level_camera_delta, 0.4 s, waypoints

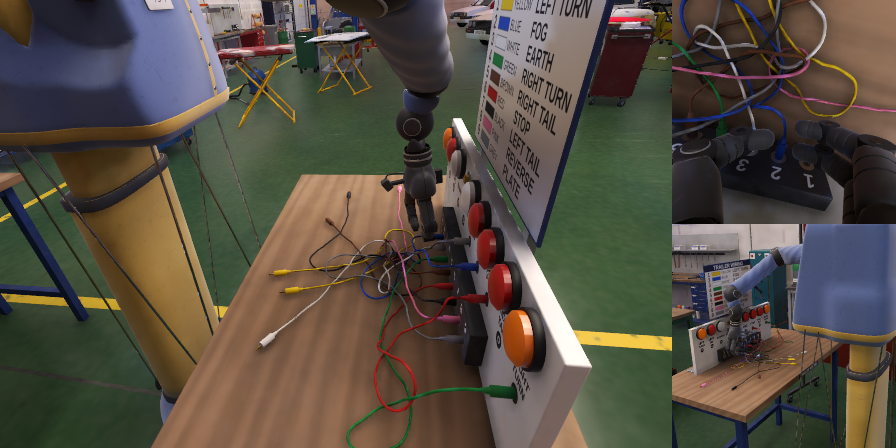R 182 477 711, 13 99 -6, -3 7 100, 22, tips 0 -23 159, 15 21 160, -15 21 160. Base. Camera 538, -3 53 85, 100 6 0

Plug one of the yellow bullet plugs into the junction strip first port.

R432486491499457499499t500500500i500500500m500501500
